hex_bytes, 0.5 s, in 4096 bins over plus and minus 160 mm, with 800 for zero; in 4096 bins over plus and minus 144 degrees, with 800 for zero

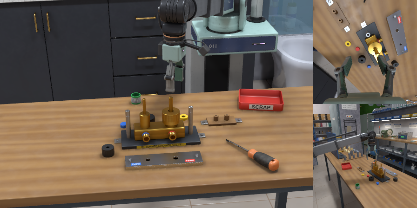R 41 626 1343, 0 100 0, -36 0 -93, 70. Base. Camera 798, -1 46 89, 100 2 0

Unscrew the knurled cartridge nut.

83A951AE97FE804A27447800800800
